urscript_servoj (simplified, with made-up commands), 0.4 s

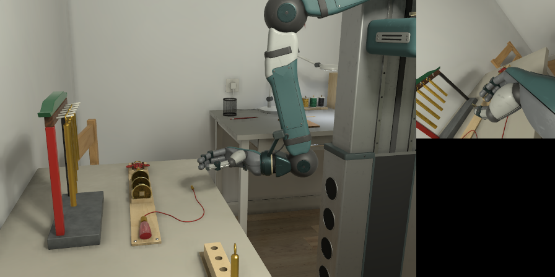R joints 110 99 96 -101 87, -82 -487 901, 29 -95 -9, -96 -29 0, 22, tips 15 29 125, 21 66 125, 4 65 125. Torso joints 868. Base. Camera 867 -696 1217, -94 21 -25, 22 98 0
servoj([1.9201, 1.7361, 1.6694, -1.7601, 1.5180])
rq_move(197)
set_thumb([0.015, 0.029, 0.125])
set_index([0.021, 0.066, 0.125])
set_middle([0.004, 0.065, 0.125])
set_torso([0.868])
set_base([0.000, 0.000, 0.0000])

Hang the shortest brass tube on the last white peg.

servoj([1.9189, 1.7357, 1.6704, -1.7605, 1.5172])
set_base([0.051, 0.000, -0.0001])
